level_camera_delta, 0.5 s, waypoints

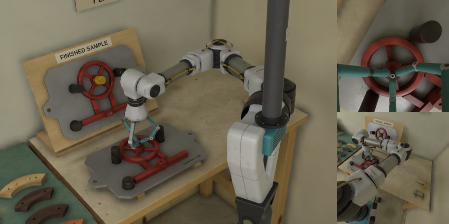R -135 1094 1413, 0 100 0, 69 0 -73, 12, tips 0 -13 167, 11 6 167, -11 6 167. Base. Camera 1141, -1 55 83, 100 2 0

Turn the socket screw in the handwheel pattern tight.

R500499500500379500488t500505499i494496498m506497499 B500500500
